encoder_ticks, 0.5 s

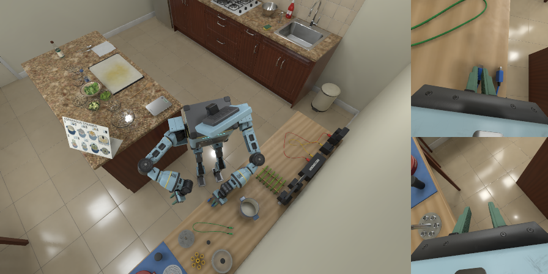R joints 118 54 -116 115 -116 103 145, 443 -398 151, 8 -63 -77, -99 -12 -1, 40. L joints 84 9 -88 78 -115 47 4, 526 -107 34, 23 -53 -82, -92 -40 0, 10. Torso joints 469. Base. Camera 872 -238 1643, -51 12 -85, 26 97 -2
3392,2663,728,3362,732,3222,3695,40,3008,2156,1041,2934,737,2588,2093,10,469,0,0,2048

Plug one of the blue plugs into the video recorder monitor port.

3392,2663,728,3362,732,3222,3695,40,3005,2162,1041,2934,738,2583,2086,10,469,0,0,2048
